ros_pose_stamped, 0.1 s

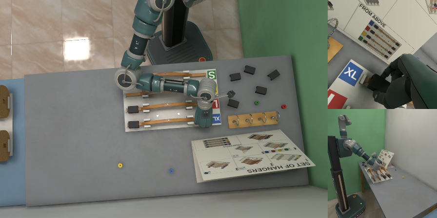R 502 -158 831, -7 -1 -100, 92 -38 -6, 15, tips 16 27 124, 15 68 125, 7 45 63, -10 43 56, -22 42 50. Base. Camera 540 -373 2119, -12 5 -99, 44 90 -1
pose: {position: {x: 0.5020, y: -0.1581, z: 0.8308}, orientation: {x: -0.830, y: -0.556, z: 0.032, w: 0.016}}
gripper: {position: 0.0148}
thumb: {thumb_x: 0.0161, thumb_y: 0.0270, thumb_z: 0.1240}
index: {index_x: 0.0145, index_y: 0.0682, index_z: 0.1253}
middle: {middle_x: 0.0067, middle_y: 0.0453, middle_z: 0.0626}
ring: {ring_x: -0.0099, ring_y: 0.0431, ring_z: 0.0555}
little: {little_x: -0.0219, little_y: 0.0416, little_z: 0.0505}
base: {forward: 0.0000, left: 0.0000, turn_left: 0.000}

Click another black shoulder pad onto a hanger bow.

pose: {position: {x: 0.5015, y: -0.1581, z: 0.8292}, orientation: {x: -0.832, y: -0.554, z: 0.018, w: -0.002}}
gripper: {position: 0.0001}
thumb: {thumb_x: 0.0186, thumb_y: 0.0446, thumb_z: 0.1190}
index: {index_x: 0.0173, index_y: 0.0489, index_z: 0.1199}
middle: {middle_x: 0.0067, middle_y: 0.0446, middle_z: 0.0631}
ring: {ring_x: -0.0100, ring_y: 0.0429, ring_z: 0.0556}
little: {little_x: -0.0216, little_y: 0.0416, little_z: 0.0505}
base: {forward: -0.0001, left: 0.0000, turn_left: 0.000}
